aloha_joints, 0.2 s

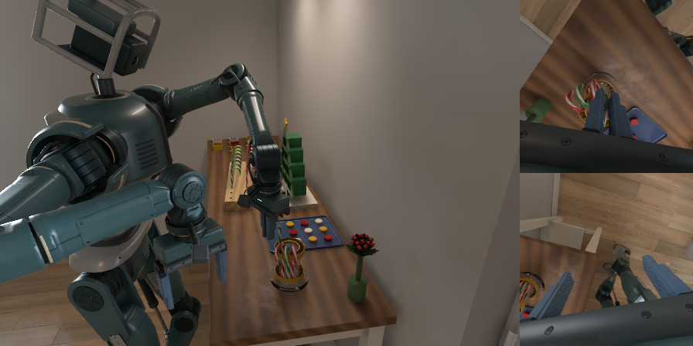R joints 113 90 -109 134 -87 93 -86, 301 -344 240, 0 0 -100, -77 -64 0, 96. L joints 112 -10 -123 79 -59 62 116, 425 -93 191, 0 1 -100, -66 75 1, 8. Torso joints 476. Base. Camera 458 -819 679, -6 91 -40, 100 6 -3
[1.946, -0.174, -2.139, 1.374, -1.022, 1.089, 2.019, 0.07, 1.974, 1.565, -1.905, 2.335, -1.524, 1.615, -1.497, 0.87, 0.476, 0.000, 0.000, 0.000]

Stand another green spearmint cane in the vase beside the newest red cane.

[1.860, -0.177, -2.145, 1.359, -1.108, 1.068, 2.049, 0.05, 1.974, 1.565, -1.904, 2.335, -1.523, 1.616, -1.497, 0.87, 0.475, 0.000, 0.000, 0.000]
